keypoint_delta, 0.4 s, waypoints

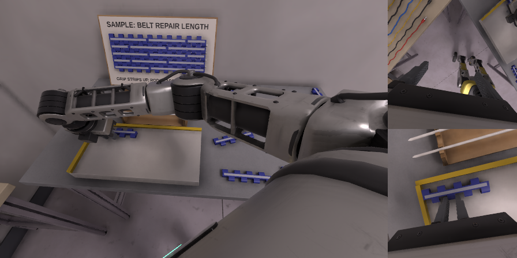R -284 432 321, 2 94 34, 100 0 -7, 17. L -376 114 -38, 0 100 0, 85 0 53, 110. Base. Head -32 51. Camera 484, 0 78 63, 100 0 0

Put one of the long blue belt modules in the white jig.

R497502506518501496485501499 L500500500 B500500500 E501500
